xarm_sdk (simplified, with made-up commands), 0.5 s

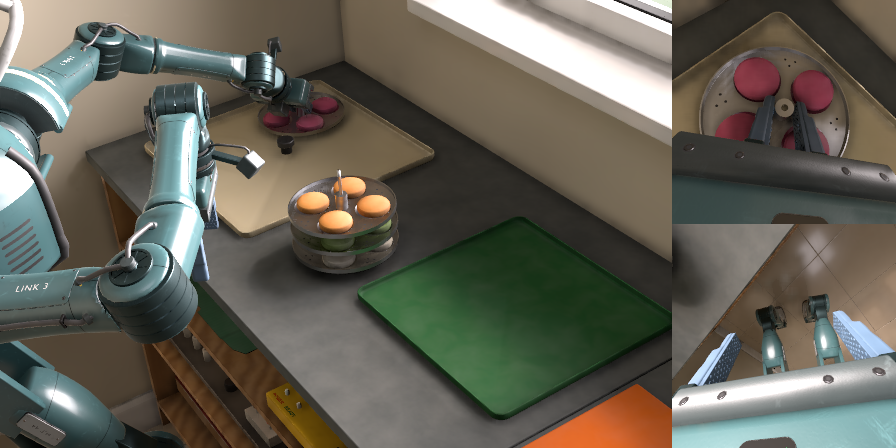R 353 0 994, 0 0 -100, 0 -100 0, 110. L 428 769 792, 27 65 -71, 93 -37 1, 23. Base. Camera 619 -1212 1824, -6 83 -55, 100 1 -9
right.set_servo_cartesian([352.6, -0.5, 994.1, -180.0, 0.0, 0.0])
right.set_gripper_position(850)
left.set_servo_cartesian([428.2, 769.5, 791.5, 179.2, -45.1, 68.8])
left.set_gripper_position(178)
base.move(0.0, 0.0, 0.0)

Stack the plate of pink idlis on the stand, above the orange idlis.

left.set_servo_cartesian([428.1, 769.4, 804.2, 179.2, -45.1, 68.8])
left.set_gripper_position(3)
base.move(0.1, 0.1, 0.0)
